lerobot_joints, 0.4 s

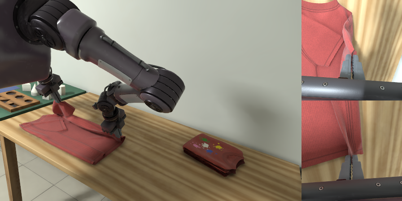R joints 37 61 -80 119 -34 -54 23, 400 -195 60, 44 0 -90, 90 0 44, 3. L joints 50 55 -82 131 -71 -58 62, 367 158 132, 45 0 -89, 89 0 45, 3. Torso joints 810. Base. Camera -310 -693 581, 83 42 -37, 49 -86 12
{"right_j1.pos": 36.7, "right_j2.pos": 61.2, "right_j3.pos": -79.7, "right_j4.pos": 118.8, "right_j5.pos": -33.8, "right_j6.pos": -54.0, "right_j7.pos": 23.1, "right_grip.pos": 3, "left_j1.pos": 50.1, "left_j2.pos": 54.8, "left_j3.pos": -82.0, "left_j4.pos": 130.8, "left_j5.pos": -70.6, "left_j6.pos": -58.2, "left_j7.pos": 62.5, "left_grip.pos": 3, "t1.pos": 810.4, "forward.pos": 0.0, "left.pos": 0.0, "turn_left.pos": 0.0}

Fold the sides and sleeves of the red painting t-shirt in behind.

{"right_j1.pos": 35.8, "right_j2.pos": 63.8, "right_j3.pos": -87.5, "right_j4.pos": 120.9, "right_j5.pos": -13.4, "right_j6.pos": -56.6, "right_j7.pos": 9.8, "right_grip.pos": 5, "left_j1.pos": 51.1, "left_j2.pos": 61.5, "left_j3.pos": -98.2, "left_j4.pos": 135.3, "left_j5.pos": -37.6, "left_j6.pos": -68.1, "left_j7.pos": 40.1, "left_grip.pos": 5, "t1.pos": 810.5, "forward.pos": 0.0, "left.pos": 0.0, "turn_left.pos": 0.0}
